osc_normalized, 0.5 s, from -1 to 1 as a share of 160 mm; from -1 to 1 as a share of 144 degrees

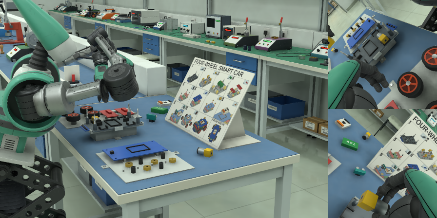R 429 46 191, 0 0 -100, 95 30 0, 18, tips 14 28 124, 24 61 126, 6 62 125, -10 43 56, -22 42 51. L 360 231 100, 0 -1 -100, 0 100 -1, 33, tips 15 -23 125, 23 -71 125, 7 -71 126, -10 -40 66, -21 -39 59. Base. Camera 155 -1712 583, 23 93 -27, 97 -25 -1

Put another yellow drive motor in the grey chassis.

[-0.001, 0.002, 0.002, 0.000, 0.000, 0.000, 0.92, 0.000, 0.000, 0.000, 0.000, 0.000, 0.000, 0.000, 0.000, 0.000, 0.000, 0.000, 0.000, 0.000, 0.000, 0.000, 0.000, 0.000, 0.000, 0.000, 0.000, 0.000, 0.32, 0.000, 0.000, 0.000, 0.000, 0.000, 0.000, 0.000, 0.000, 0.000, 0.000, 0.000, 0.000, 0.000, 0.000, 0.000, -0.011, 0.146, -0.029]
